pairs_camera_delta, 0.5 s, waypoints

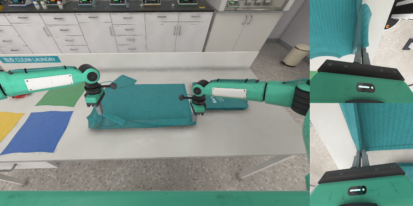R 233 95 772, 0 82 57, -2 -57 82, 5. L -281 47 668, 0 82 57, 1 57 -82, 3. Base. Head 0 49. Camera 1504, 0 -66 -75

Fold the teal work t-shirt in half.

R: position x=+0 y=-5 z=+4 rotation rx=-2.0 ry=+0.0 rz=+0.0 grip=+2 | L: position x=+0 y=-21 z=+16 rotation rx=-1.9 ry=+0.2 rz=-0.1 grip=-3 | base forward=+0 left=+0 turn_left=+0.0
